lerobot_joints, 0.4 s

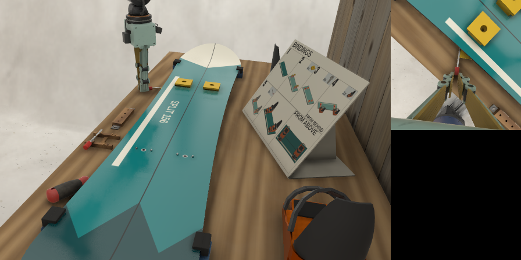R joints 57 44 93 0 39 -1, 504 -720 -4, 3 -5 -100, -82 -57 0, 12. Torso joints 20. Base. Camera -760 -1088 483, 88 11 -46, 15 -99 7
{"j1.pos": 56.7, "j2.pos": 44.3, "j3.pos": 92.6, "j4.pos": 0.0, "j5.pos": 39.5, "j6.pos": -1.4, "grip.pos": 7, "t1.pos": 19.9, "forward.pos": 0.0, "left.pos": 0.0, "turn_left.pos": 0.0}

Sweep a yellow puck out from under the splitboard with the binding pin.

{"j1.pos": 59.5, "j2.pos": 44.5, "j3.pos": 92.1, "j4.pos": 0.1, "j5.pos": 39.8, "j6.pos": -4.0, "grip.pos": 0, "t1.pos": 19.9, "forward.pos": 0.0, "left.pos": 0.0, "turn_left.pos": 0.0}
